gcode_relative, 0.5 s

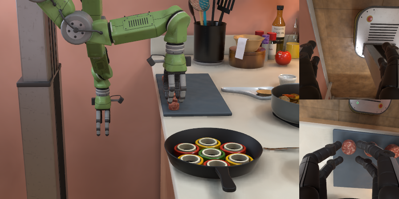R 350 -197 969, 0 0 -100, -14 99 0, 27, tips 18 -22 147, 18 21 147, -18 21 147, -18 -21 147. L 85 284 679, 0 0 -100, 0 -100 0, 126, tips 18 74 147, 18 -74 147, -18 -74 147, -18 74 147. Base. Camera 211 -1710 1455, 4 95 -31, 100 -4 0

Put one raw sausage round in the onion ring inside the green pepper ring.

T1 G91 G1 X-0.1 Y-0.7 Z-6.6 A0.0 B0.0 C0.0 S26.9
